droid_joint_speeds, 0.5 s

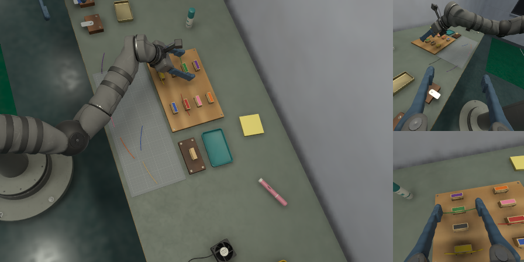R joints 52 17 -54 71 36 -76 -109, 783 -140 855, 72 -5 -70, -7 -100 0, 88. L joints 36 69 -53 119 128 -42 138, 459 143 955, 23 -87 -44, -95 -29 7, 124. Camera 377 -705 1973, 28 26 -92, 90 -41 15

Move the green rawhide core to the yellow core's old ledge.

[-0.01, -0.01, -0.01, -0.03, -0.02, 0.03, 0.00, 0.31, 0.00, 0.00, 0.00, 0.00, 0.00, 0.00, 0.00, 0.00]
